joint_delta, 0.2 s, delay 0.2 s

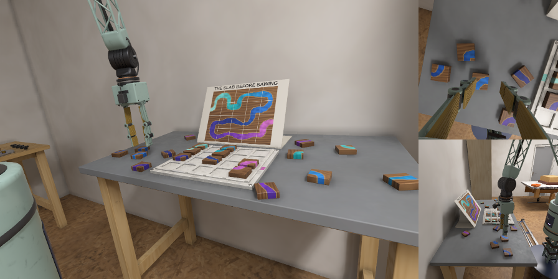R joints -23 39 122 -3 19 18, 624 241 897, 1 -2 -100, 13 -99 2, 66. Torso joints 155. Base. Camera 20 -489 1102, 82 52 -25, 51 -86 -11

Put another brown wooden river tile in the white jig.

R483512496528494480500 B500500500
